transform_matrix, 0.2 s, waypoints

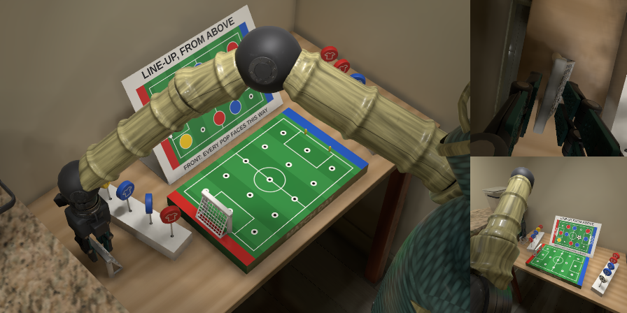R 812 150 81, -1 0 -100, -17 -99 0, 29. Camera 10 685 1462, 39 -52 -76, -79 -61 0
matrix: 0.985 -0.172 -0.005 0.812 -0.172 -0.985 0.003 0.150 -0.006 -0.002 -1.000 0.081; gripper: 0.029

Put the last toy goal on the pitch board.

matrix: 0.985 -0.172 0.000 0.812 -0.172 -0.985 0.007 0.150 -0.001 -0.006 -1.000 0.081; gripper: 0.009
